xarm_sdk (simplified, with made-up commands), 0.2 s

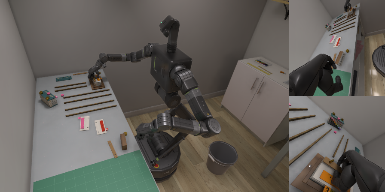R 463 -467 873, 0 1 -100, 100 2 0, 6, tips 18 32 106, 18 62 108, 6 44 67, -10 41 59, -22 40 54. L 328 380 966, 0 0 -100, -64 77 1, 13, tips 17 -27 106, 17 -67 108, 6 -43 74, -10 -40 66, -21 -39 60. Base. Camera 653 1018 1811, -34 -72 -61, -92 39 6
right.set_servo_cartesian([462.7, -466.7, 872.9, 179.8, -0.5, 91.0])
right.set_gripper_position(52)
right.move_thumb(17.9, 31.8, 105.6)
right.move_index(17.9, 61.6, 107.6)
right.move_middle(6.4, 43.7, 66.8)
right.move_ring(-9.7, 41.2, 59.3)
right.move_little(-21.6, 40.3, 54.1)
left.set_servo_cartesian([328.4, 380.0, 966.0, 179.7, -0.1, -139.9])
left.set_gripper_position(111)
left.move_thumb(17.2, -27.5, 105.9)
left.move_index(17.2, -67.0, 107.7)
left.move_middle(5.9, -43.0, 73.6)
left.move_ring(-9.5, -40.1, 65.9)
left.move_little(-21.2, -38.8, 59.8)
base.move(0.0, 0.0, 0.0)

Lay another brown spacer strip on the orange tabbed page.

right.set_servo_cartesian([462.0, -466.6, 871.0, 179.8, -0.4, 91.0])
right.set_gripper_position(44)
right.move_thumb(17.6, 32.3, 105.2)
right.move_index(17.9, 61.6, 107.1)
right.move_middle(6.3, 43.7, 66.8)
right.move_ring(-9.7, 41.3, 59.8)
right.move_little(-21.1, 40.1, 54.5)
left.set_servo_cartesian([328.5, 379.9, 966.0, 179.7, -0.2, -139.9])
left.set_gripper_position(115)
left.move_thumb(16.7, -26.8, 106.4)
left.move_index(17.1, -66.8, 107.6)
left.move_middle(5.9, -43.1, 73.3)
left.move_ring(-9.6, -40.5, 65.7)
left.move_little(-21.2, -39.0, 59.2)
